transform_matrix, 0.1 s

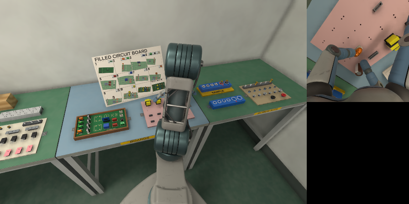R 428 -365 828, 0 0 -100, 92 -38 0, 23, tips 0 -21 158, 124 0 138, 0 21 158, -124 0 138. Base. Head -37 45. Camera 5 114 1436, 56 -42 -71, -60 -80 0
matrix: 0.383 0.924 0.001 0.428 0.924 -0.383 0.002 -0.365 0.002 0.000 -1.000 0.828; gripper: 0.023; thumb: 0.000 -0.021 0.158; index: 0.124 0.000 0.138; middle: 0.000 0.021 0.158; ring: -0.124 0.000 0.138
base: 0.000 0.000 0.000
head: -0.644 0.793

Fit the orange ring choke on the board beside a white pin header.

matrix: 0.383 0.924 0.001 0.428 0.924 -0.383 0.002 -0.365 0.002 0.000 -1.000 0.826
head: -0.642 0.793
